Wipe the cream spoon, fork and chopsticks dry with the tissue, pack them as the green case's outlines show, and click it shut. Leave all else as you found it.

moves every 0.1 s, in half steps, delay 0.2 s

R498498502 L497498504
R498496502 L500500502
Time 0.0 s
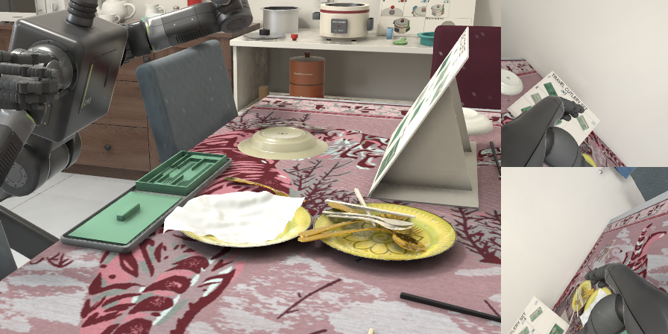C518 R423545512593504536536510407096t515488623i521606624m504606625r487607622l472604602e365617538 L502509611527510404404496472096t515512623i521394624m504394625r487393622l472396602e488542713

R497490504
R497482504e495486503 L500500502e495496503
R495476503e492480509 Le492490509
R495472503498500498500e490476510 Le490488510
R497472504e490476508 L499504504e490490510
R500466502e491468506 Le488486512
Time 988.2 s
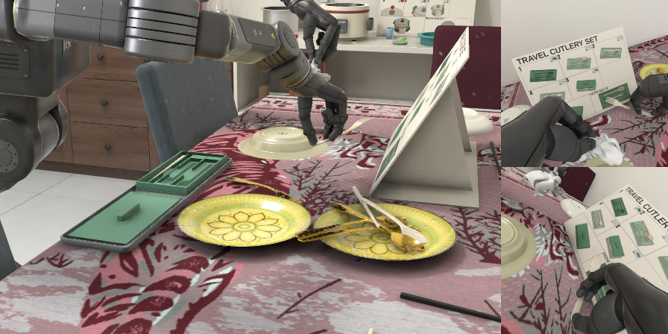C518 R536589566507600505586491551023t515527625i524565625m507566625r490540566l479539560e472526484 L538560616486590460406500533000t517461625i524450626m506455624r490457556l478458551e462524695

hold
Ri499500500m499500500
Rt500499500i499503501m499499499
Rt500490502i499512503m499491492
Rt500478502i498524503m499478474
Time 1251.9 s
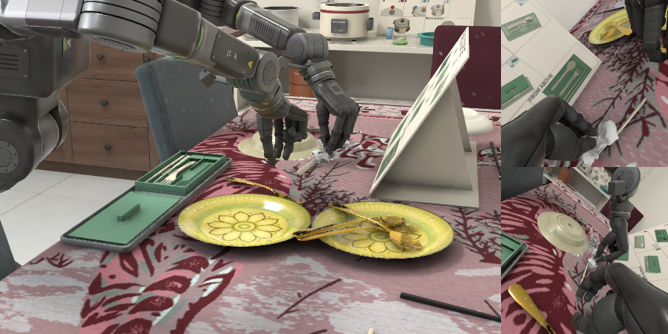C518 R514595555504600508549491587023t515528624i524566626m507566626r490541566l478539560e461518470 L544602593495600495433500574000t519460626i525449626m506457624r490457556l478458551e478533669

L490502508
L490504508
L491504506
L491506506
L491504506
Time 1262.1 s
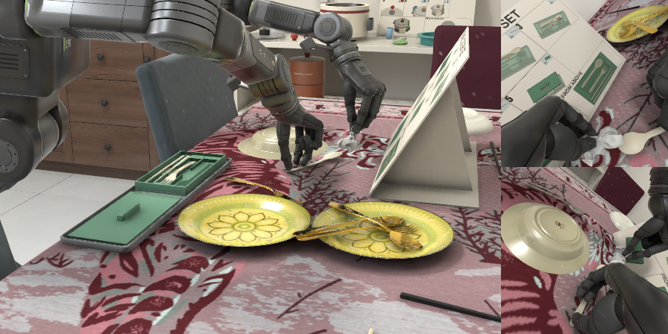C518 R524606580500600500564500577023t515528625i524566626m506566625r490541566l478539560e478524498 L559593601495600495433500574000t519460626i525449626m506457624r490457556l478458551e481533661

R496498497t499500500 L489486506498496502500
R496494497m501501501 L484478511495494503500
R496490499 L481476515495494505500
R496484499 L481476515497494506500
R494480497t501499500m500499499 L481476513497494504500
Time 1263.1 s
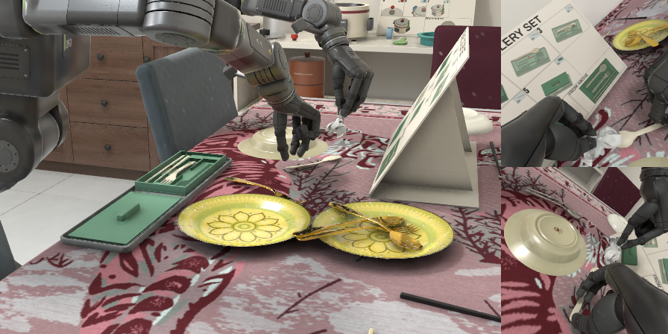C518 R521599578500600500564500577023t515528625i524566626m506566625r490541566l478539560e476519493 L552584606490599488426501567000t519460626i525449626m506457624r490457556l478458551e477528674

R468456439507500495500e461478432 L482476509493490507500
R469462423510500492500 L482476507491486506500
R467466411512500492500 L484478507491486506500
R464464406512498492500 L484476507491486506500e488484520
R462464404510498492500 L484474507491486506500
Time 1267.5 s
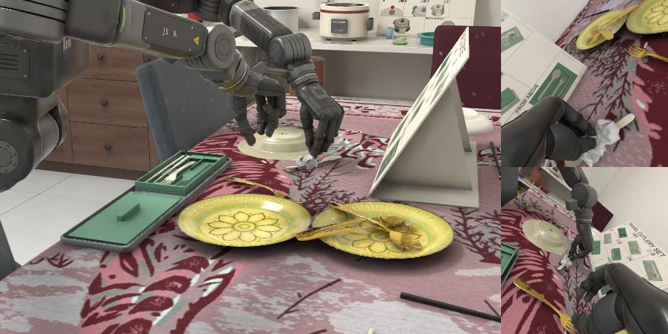C518 R505579536513598516562479576024t515527625i524566626m506566625r490541566l478539560e437513452 L536604588499600499437500577000t519461626i525449626m506457624r490457556l478458551e479532668

L510506512e500500498
L503502507
L491500494
L480498486
L477498484t497486495
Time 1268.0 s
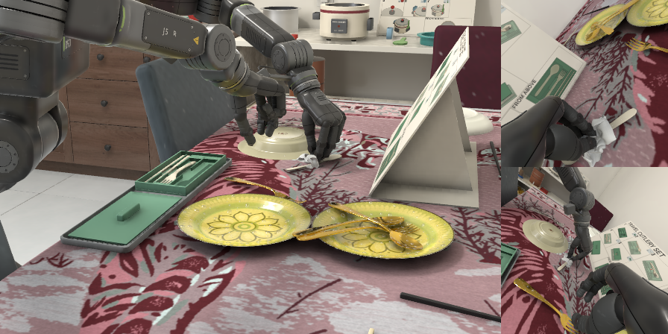C518 R505579536513598516562479576024t515527625i524566626m506566625r490541566l478539560e437513452 L536606588499600499437500577000t519461626i525449626m506457624r490457556l478458551e479532668

L477498484t497488496
L475498481
L475498481
L475498483
L475498483
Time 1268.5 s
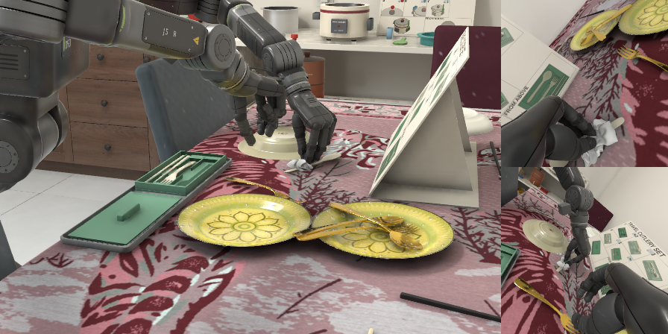C518 R505579536513598516562479576024t515527625i524566626m506566625r490541566l478539560e437513452 L530606583499600499437500577000t519460626i525449626m506457624r490457556l478458551e479532667

L475500483
L475500481
L475500481
L475500481t497486495m499501499
L475500483t497487495
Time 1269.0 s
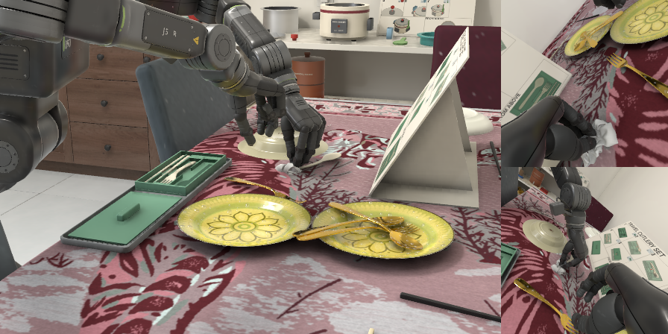C518 R505579536513598516562479576024t515527625i524566626m506566625r490541566l478539560e437513452 L524606579499600499437500577000t519461626i525449626m506457624r490457556l478458551e480532666

L476502486t497486495i497509497m499502499
L483502491t497488496i497508497m500501500e503498494
L498500502t497487496
L514498513t498486495i497508497
L523498520t498485495i497509497m500502499r500500501
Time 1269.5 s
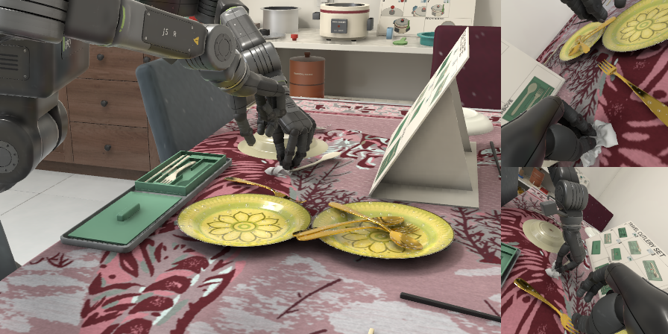C518 R505579536513598516562479576024t515528625i524566626m506566625r490541566l478539560e437514452 L520607575499600499437500578000t518460625i525449626m506457623r490457556l478458551e480532665

L526498525t498484494i496510496l500500501
L524498523t497486495i496509497m500502499
L522496522r500500499
L523496520t497488496i498507498m499500500l501500500
L523498520
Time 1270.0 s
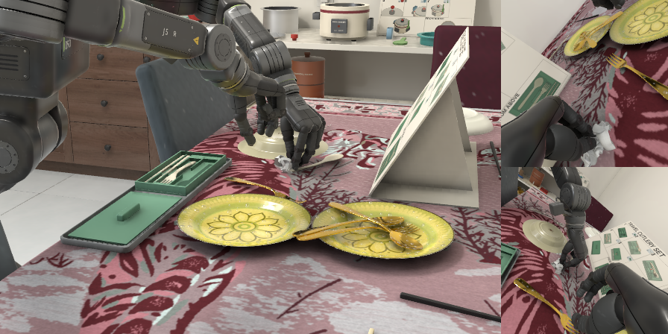C518 R505579536513598516562479576024t515527625i524566626m506566625r490541566l478539560e437513452 L526606580499600499437500577000t518461626i525450626m506457623r490457557l478458552e480532666

L521498520
L520498522m501500500
L522498522
L521498520
L514498513
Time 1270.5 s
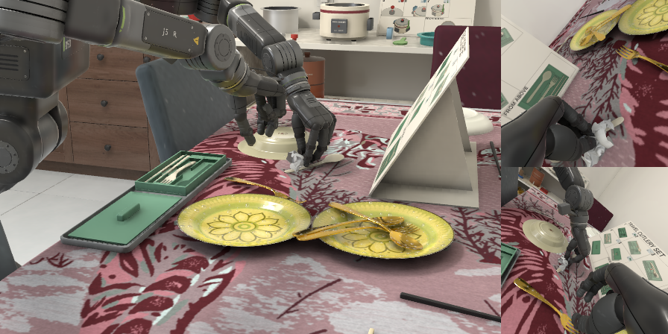C518 R505579536513598516562479576024t515528625i524566626m506566625r490541566l478539560e437513452 L533606585499600499437500578000t519460625i526449626m506457624r490457556l478458552e479532668

hold
hold
hold
L506498509
L516498515
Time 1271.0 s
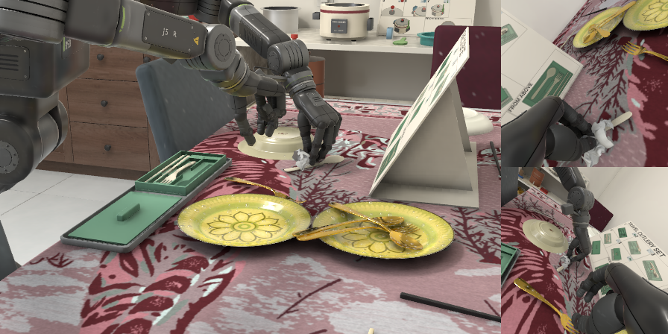C518 R505579536513598516562479576024t515528625i524566626m506566625r490541566l478539560e437513452 L535606587499600499437500577000t519460625i526449626m506457624r490457556l478458552e479532668

L512498514
L501498504e500494498
L487498494
L478500484
L475500481
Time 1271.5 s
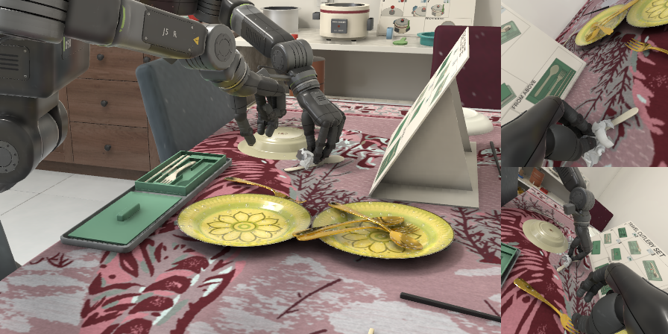C518 R505579536513598516562479576024t515528625i524566626m506566625r490541566l478539560e437513452 L536606588499600499437500577000t519460625i526449626m506457624r490457556l478458552e479531668

L475498483
L475498483
L475498481
L475498481
L473498483
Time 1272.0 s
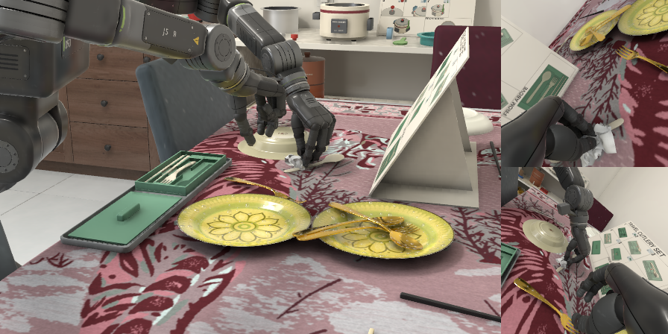C518 R505579536513598516562479576024t515527625i524566626m506566625r490541566l478539560e437513452 L530606583499600499437500577000t519460625i526449626m506457624r490457556l478458552e479531667

L473498483
L475500481
L475500481
L475500481
L475500481t497487495i496508497
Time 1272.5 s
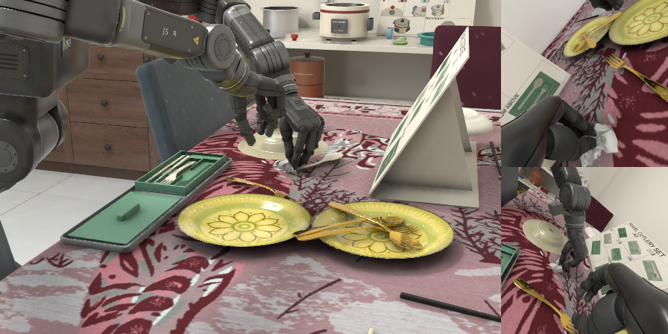C518 R505579536513598516562479576024t515527625i524566626m506566625r490541566l478539560e437513452 L524607578499600499437500577000t519460625i526449626m506457624r490457556l478458552e480532666

L480500486t497488496i497507497e503500492
L492500499t497487495i497508497m499501499e503496496
L508500510t498485495i497509497m499502499l500500499e500494502
L519498518t498483494i496510496m499503498
L524498523t498482494
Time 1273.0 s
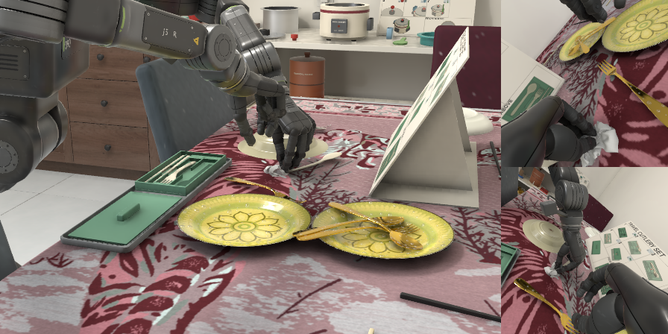C518 R505579536513598516562479576024t515527625i524566626m506566625r490541566l478539560e437513452 L521607576499600499437500578000t519460625i526449626m505457623r490457556l478458551e480532665

L524498523t498483494
L522496522t497488496i497507498m501500500
L520498522
L523498520
L521498520l501500501
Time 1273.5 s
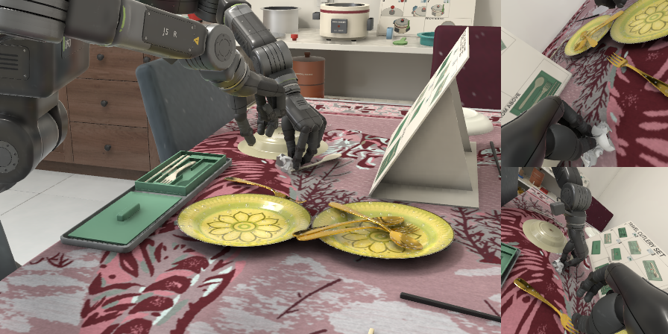C518 R505579536513598516562479576024t515527625i524566626m506566625r490541566l478539560e437513452 L527607581499600499437500577000t518460626i525450626m506457623r490457556l478458551e480531666

L521498520
L523498520r500500501
L523498520
L522498522
L521498520
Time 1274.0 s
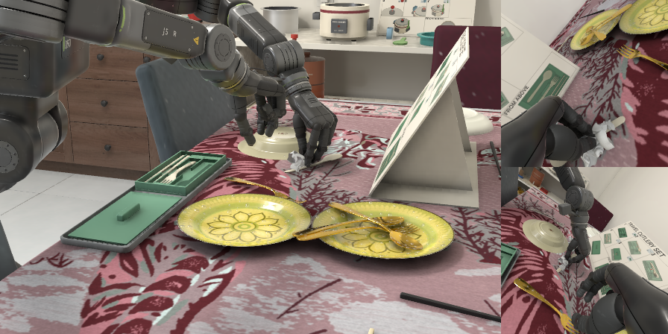C518 R505579536513598516562479576024t515528625i524566626m506566625r490541566l478539560e437513452 L533607586499600499437500577000t518460626i525450626m506457623r490457557l478458552e479531667

L515498517
L508498510
L496494499
L487490492e502486498
L487478494
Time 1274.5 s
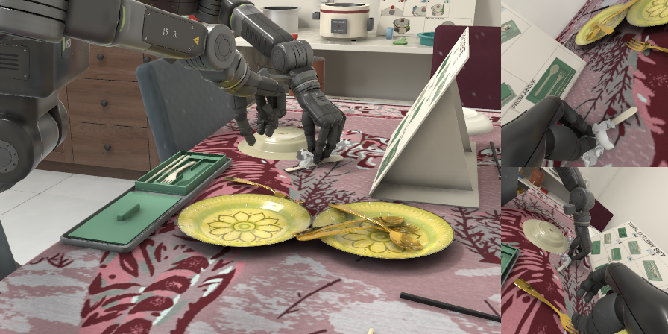C518 R505579536513598516562479576024t515527625i524566626m506566625r490541566l478539560e437513452 L537606589499600499437500577000t518460626i525450626m506457623r490457557l478458552e479532668

L494468497
L498458500
L498454502
L498452502
L498456502
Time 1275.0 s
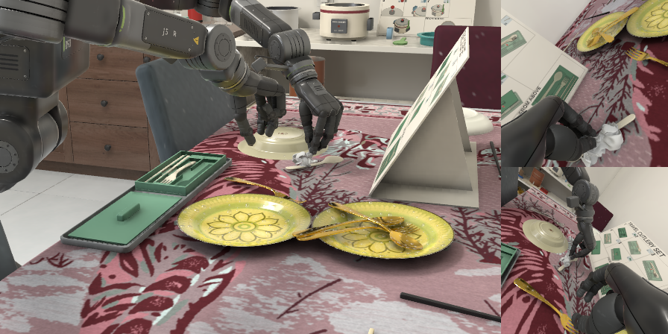C518 R505579536513598516562479576024t515528625i524566626m506566625r490541566l478539560e437513452 L535598588499600499437500577000t518460626i525450626m506457623r490457557l478458552e479527669

L500470502
hold
hold
hold
hold
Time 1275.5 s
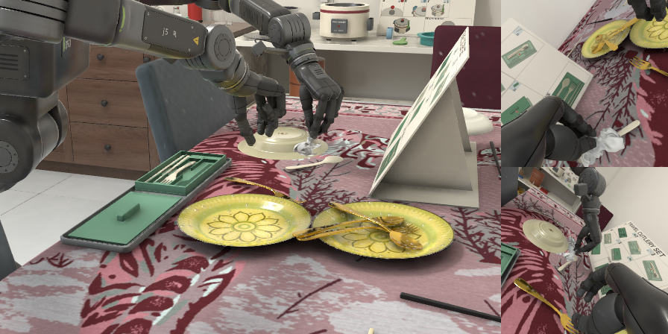C518 R505579536513598516562479576024t515528625i524566626m506566625r490541566l478539560e437513452 L535592588499600499437500577000t518460626i525450626m506457623r490457557l478458552e479524670

hold
hold
hold
hold
hold
hold
L498498502
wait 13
L505472527493488507500
L511446553485476514500e480480541
L512432567481470517500t498487496e472474552
L511434563481470517500t497488496
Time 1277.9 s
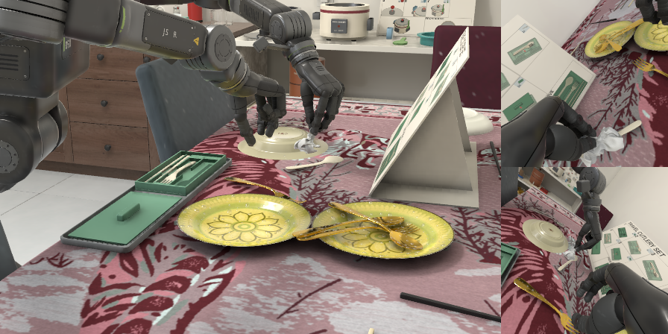C518 R505579536513598516562479576024t515527625i524566626m506566625r490541566l478539560e437513452 L537587592495600494430501572000t518460626i525450626m506457623r490457557l478458552e476522674

L509436561481470515500
L506438558481470513500
L500436557479470513500
L496438554479470513500
L497438552480470511500
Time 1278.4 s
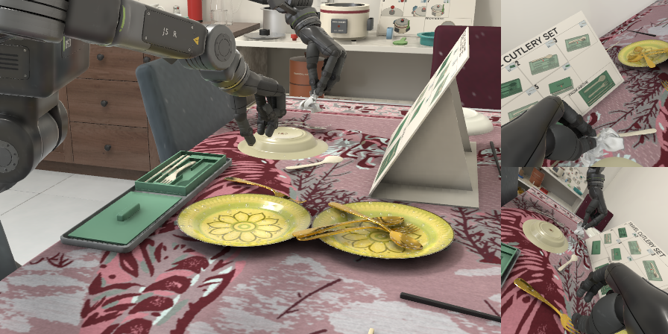C518 R505579536513598516562479576024t515528625i524566626m506566625r490541566l478539560e437513452 L538571607486596474413501550000t519461626i525450626m506457624r490457557l478458552e468518687

L496442546482472509500e465482536
L497462530489482506500e478482520
Le493496507
hold
hold
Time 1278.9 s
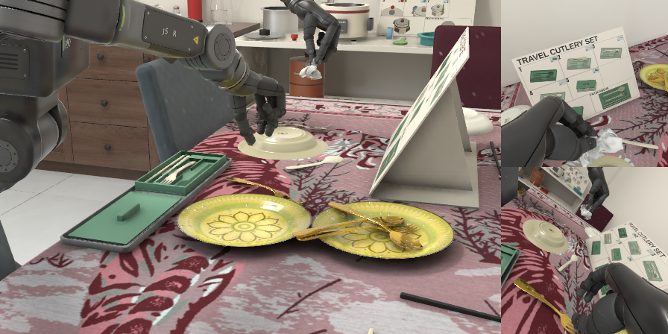C518 R505578537513598516562479576024t515528625i524566626m506566625r490541566l478539560e437513452 L538559616487590459405501532000t519461626i525450626m506457624r490457557l478458552e461515695

L500496500500500500500
hold
hold
hold
hold
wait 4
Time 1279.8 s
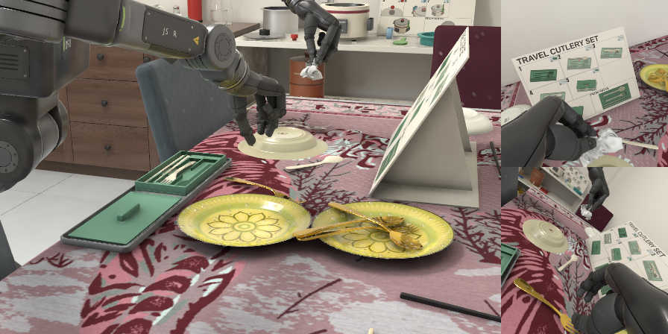C518 R505579537513598516562479576024t515528625i524566626m506566625r490541566l478539560e437513452 L538560616486590460405500532000t519461626i525450626m506457624r490457557l478458552e462515694

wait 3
L496520479504514499500
L494544454511528498500
L496558442513534496500t497487496
L496556442513534496500t497488496
L494556444513534496500e537522450
L493554446513534496500t497486495i497508497r500500499e538522444
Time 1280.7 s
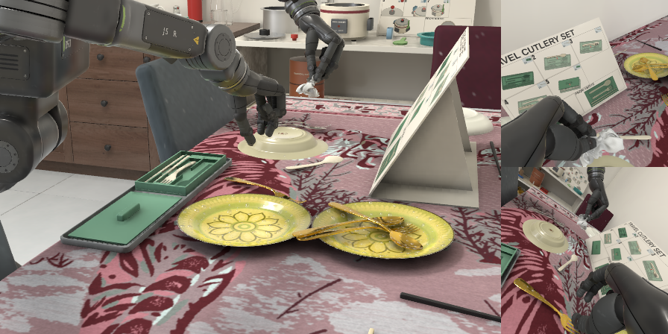C518 R505579536513598516562479576024t515527625i524566626m506566625r490541566l478539560e437513452 L537571606480594471415498553000t519460626i525450626m506456624r490457557l478458552e469520686

L493556446513534496500t497487495e537526442
L493556446511534496500t498486495m499502499l500500499e533528441
L493558446511534496500t498484494i497509497m499503499
L495556450511534496500t498482493i496510496m499503498
L495558460511526498500t498480493m500504498
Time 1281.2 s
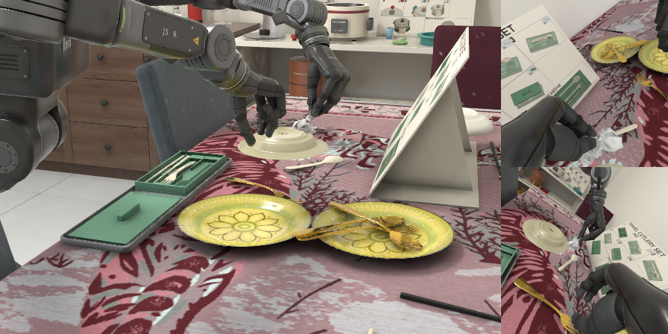C518 R505579536513598516562479576024t515527625i524566626m506566625r490541566l478539560e437513452 L536586592477597488435493576000t518461625i525450626m506457623r490457556l478458551e478527671

L496556475506514499500t499479492i496512495
L496552489502506498500t499482493i496511496m500504498
L498548500t497487496i497509497m499502499
L500538502t496489496i496508497m499501499
L498530502t497488496
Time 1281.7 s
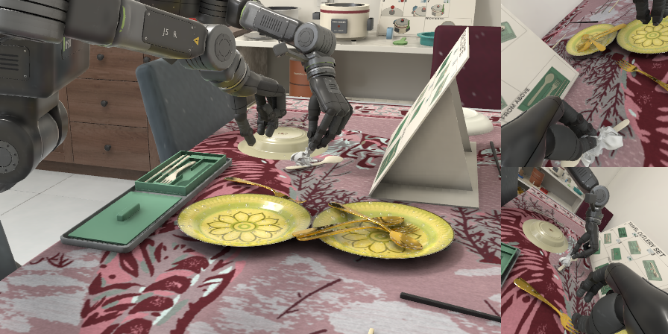C518 R505579536513598516562479576024t515527625i524566626m506566625r490541566l478539560e437513452 L535601586477597497446490583000t519460625i525449626m507456624r490457556l478458551e481535662

L498522502e501508494
L498518502t497488496l500500501
hold
L498504502
Lt497486495m500501500
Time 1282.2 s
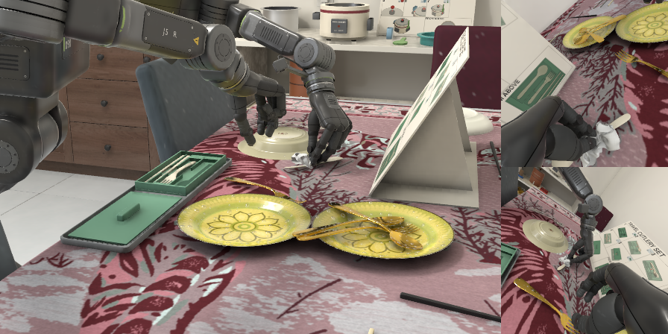C518 R505579536513598516562479576024t515527625i524566626m506566625r490541566l478539560e437513452 L536607586477597496446490583000t519461626i525450626m506457623r490457556l478458551e481538660

Lt498484495i497509497m500502500l501500500
Lt498483494m500503499
Lt498481493i496510496m499503498
Lt498479492i495511496m499504498
L497502504t498478491l500500499
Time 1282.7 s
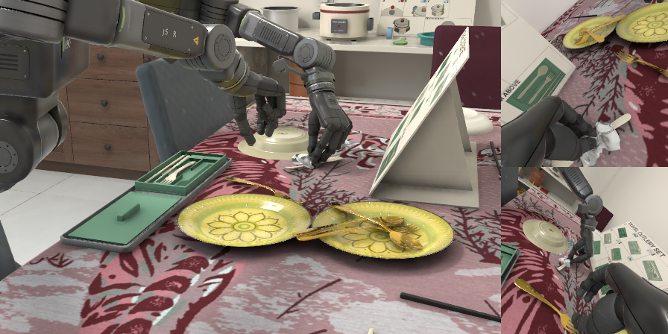C518 R505579536513598516562479576024t515528625i524566626m506566625r490541566l478539560e437513452 L536607586477597496446490583000t519461626i526449626m506457623r490457556l478458551e481538660

L508502512i496512495
L514502515
L504502509
L492502499r500499500
L481502491
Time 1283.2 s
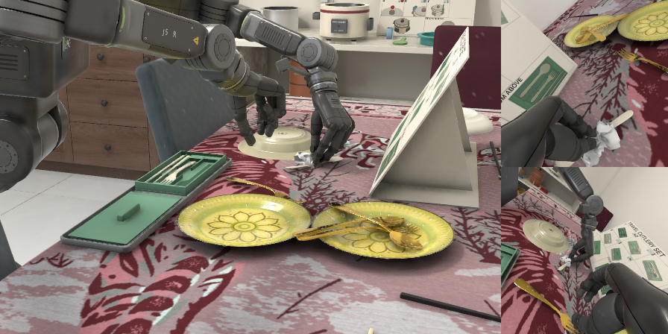C518 R505579536513598516562479576024t515528625i524566626m506566625r490541566l478539560e437513452 L537607587477597497446490583000t518461626i525451625m506458623r490457556l478458551e481538660

L474502485
L473502483
L473502483
L473502483t499479492i496510496
L471502481i496509496m499502498l500500501
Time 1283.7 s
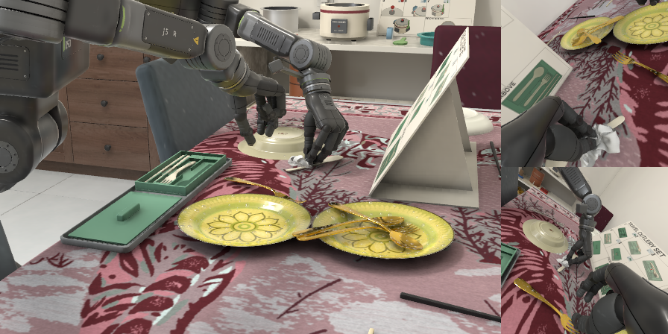C518 R505579536513598516562479576024t515528625i524566626m506566625r490541566l478539560e437513452 L532607584477597497446490583000t518461626i525451625m506458623r490457556l478458551e480537661

L471502483t498481493
L471500483t498480493r500501500e502490498
L473500483t498485495i497507497m501500500r500501501l501500501
L473500483t498488496i498506498m501499501r500501502l501501502
L478500488r500501503
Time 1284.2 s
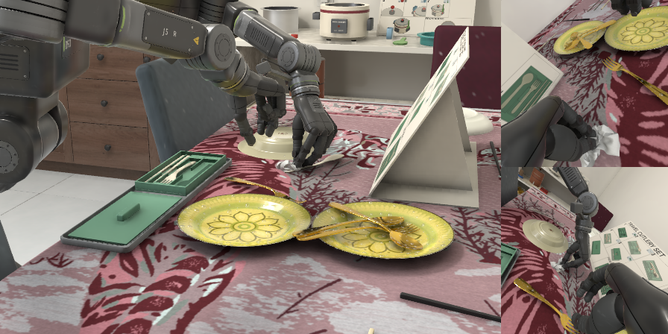C518 R505579536513598516562479576024t515528625i524566626m506566625r490541566l478539560e437513452 L526607579477597497446490583000t518461626i525450625m505458622r490457556l478458551e481535661

L485500493t498487496i497507498l501501502
L501500504
L514500513t498485495i497508497m500501500
L521502520t498484494m500502499
L522502522t498483494i497510496r500500499l500499499
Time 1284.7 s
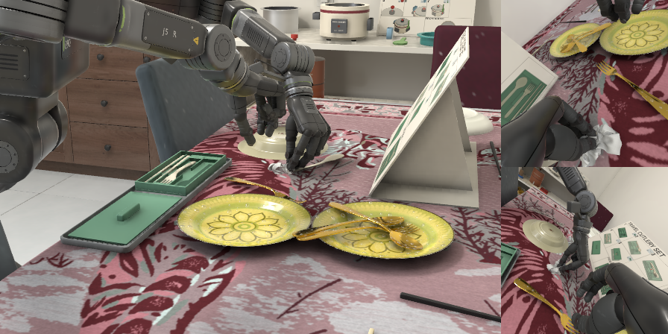C518 R505579536513598516562479576024t515527625i524566626m506566625r490541566l478539560e437513452 L524607578477597497446490583000t518461626i525449626m506457623r490458559l479460554e481535661

L524502523t498482493i496510496
L524502523t498481493m499503498r500499498
L524500523i495511496l500500499
L524500523t498487496i497508497m500501500
L523500520t498489497m501500501r500501501l500500501
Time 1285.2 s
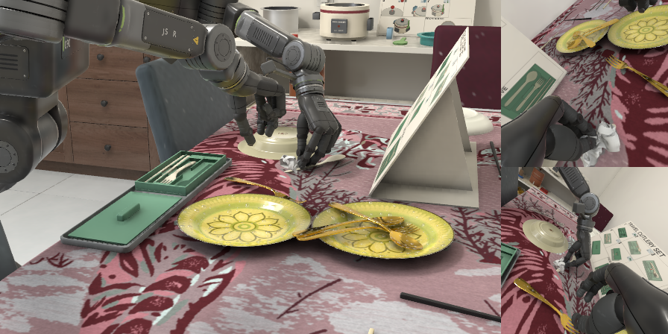C518 R505579536513598516562479576024t515528625i524566626m506566625r490541566l478539560e437513452 L531607582477597496446490583000t518460625i525449626m505457623r490458558l478459553e480537661

L523500520i498508497r500501502l501501502
L523500520
L521498520t497488496r500500502
L508498512t497487495i496509497m499502499
L494500501t497486495r499500500
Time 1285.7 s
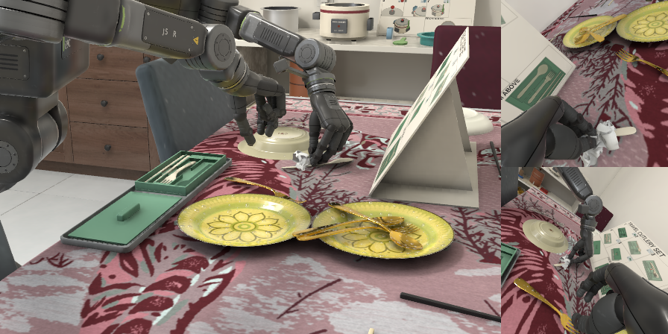C518 R505579536513598516562479576024t515527625i524566626m506566625r490541566l478539560e437513452 L537607587477597496446490583000t519460626i526449626m506456624r490458560l479460554e480539660

L481500491t498485494i496510496m500503498r499500499l500499499e502492502
L476498486t498483494m500503499r500500498
L473500481t498482493i496510496m500503498r500499498
L473500481t498481493i495511496m499504498r500499498l500500499
L473500481t498480492l500500498
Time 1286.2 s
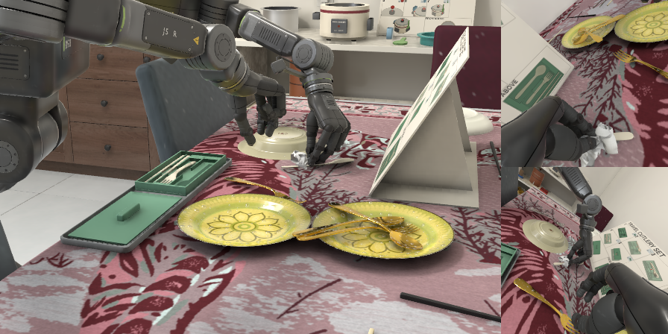C518 R505579536513598516562479576024t515527625i524566626m506566625r490541566l478539560e437513452 L533607585477597497446490583000t519460625i526449626m506457623r490458559l479459553e480537661

L475500483t499479491i496512495m499505497r500499498
L483500491l500499499
Ll500499499
Lt499479492r500500499
hold
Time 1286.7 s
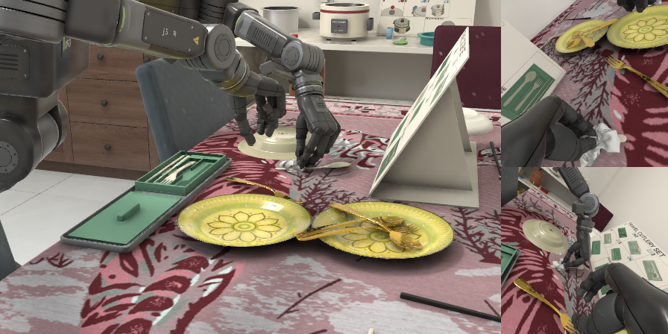C518 R505579536513598516562479576024t515527625i524566626m506566625r490541566l478539560e437513452 L529607581477597497446490583000t519460625i525449626m506457623r490457557l478458551e480537661

hold
hold
L489498494
L478498486
L473500483
L475500483
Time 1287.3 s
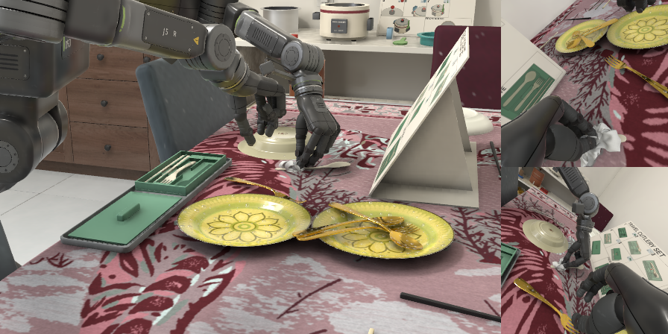C518 R505579536513598516562479576024t515527625i524566626m506566625r490541566l478539560e437513452 L528607580477597497446490583000t519460625i526449626m506457623r490457556l478458551e480536662

L478500486
L485500491
L502500502
L514500513e500500498
L523500520
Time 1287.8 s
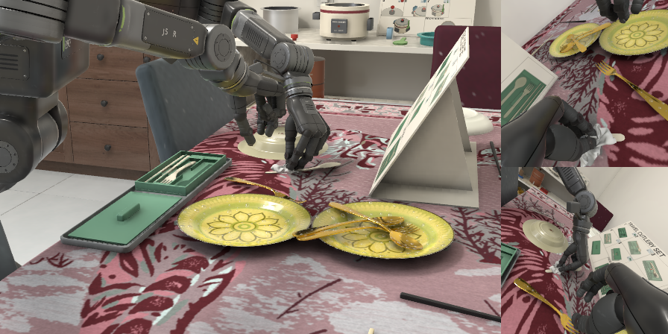C518 R505579536513598516562479576024t515527625i524566626m506566625r490541566l478539560e437513452 L523607577477597497446490583000t519460625i526449626m506457623r490457556l478458551e481536661

L524500523
L524500523
L523500520
L523498520
L525498521
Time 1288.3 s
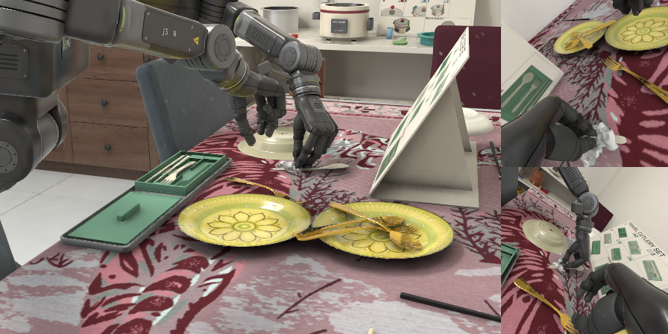C518 R505579536513598516562479576024t515527625i524566626m506566625r490541566l478539560e437513452 L529607581477597496446490583000t519460625i526449626m506457623r490457556l478458551e480537661

L525498521
L523498520
L523498520
L519498518t498482493i496511496m499504498
L508498510t497487496i496508497m499501500
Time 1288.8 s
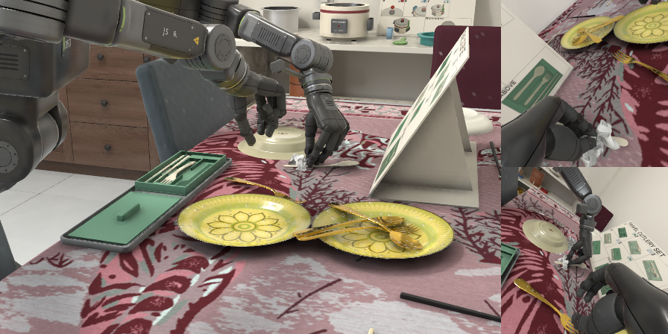C518 R505579536513598516562479576024t515527625i524566626m506566625r490541566l478539560e437513452 L535607586477597497446490583000t519460625i526449626m506457623r490457556l478458551e480538660

L496498499
L487494494
L485488491t498488496i498507498
L489476494
L494464499e503476505
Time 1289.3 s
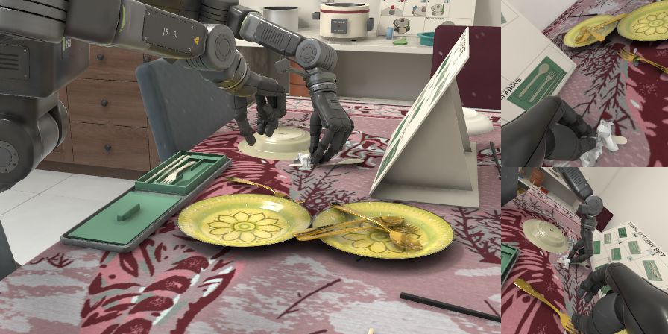C518 R505579536513598516562479576024t515528625i524566626m506566625r490541566l478539560e437513452 L536607586477597497446490583000t518461626i524449626m505457623r490457556l478458551e480538661

L498458502e503472507
L499452504e503474507
L500452510498498500500l501500501e500476512
L504448521498494500500
L506446536494482501500
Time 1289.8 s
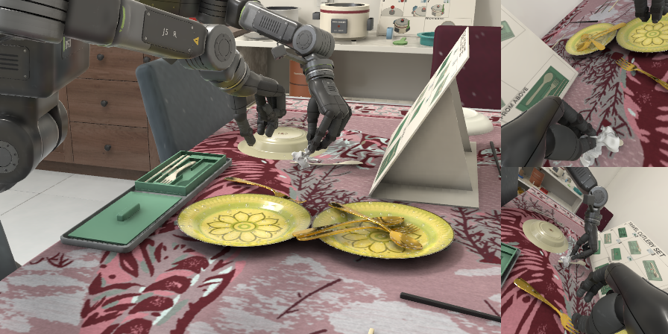C518 R505579536513598516562479576024t515527625i524566626m506566625r490541566l478539560e437513452 L535597586477597496446490583000t518460626i525449626m505457623r490457556l478458551e481531663

L510444548489470502500
L514444559486466501500
L515444564486464500500
L514440568488464500500
L514440572487464502500e463468558
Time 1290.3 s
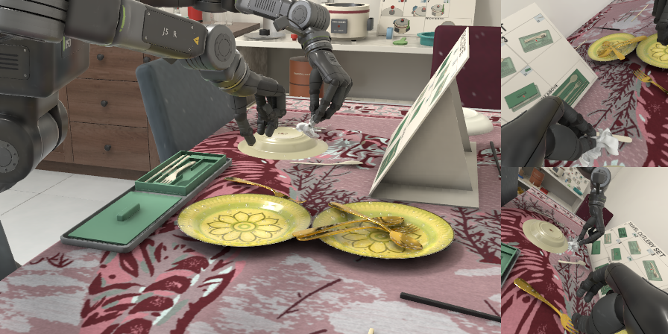C518 R505579536513598516562479576024t515528625i524566626m506566625r490541566l478539560e437513452 L538583597479596484429496570000t518460626i525449626m505457623r490457556l478458552e475525677

L511444573487466504500
L511448577485466505500
L510448581484466507500
L508452579486468508500
L503468549493480505500
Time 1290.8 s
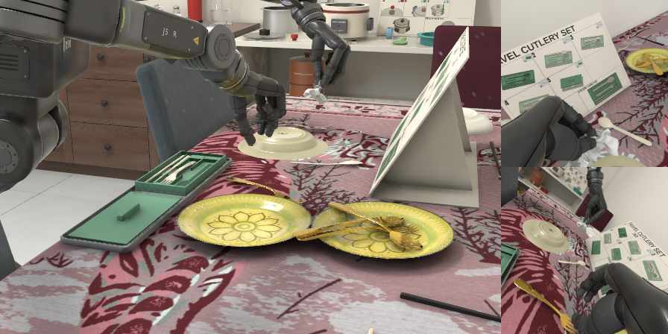C518 R505579536513598516562479576024t515527625i524566626m506566625r490541566l478539560e437513452 L542569615484593466410501544000t518460625i525449626m505457623r490457556l478458552e465519692

L501486518498492502500
hold
hold
hold
hold
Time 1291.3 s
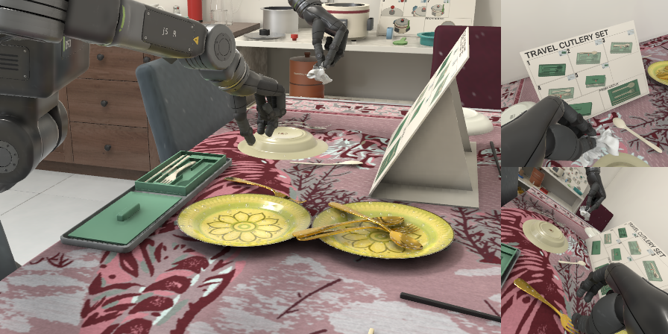C518 R505579537513598516562479576024t515527625i524566626m506566625r490541566l478539560e437513452 L543563623486590459405500532000t518460625i525449626m505457623r490457556l478458552e462518695

hold
hold
hold
hold
hold
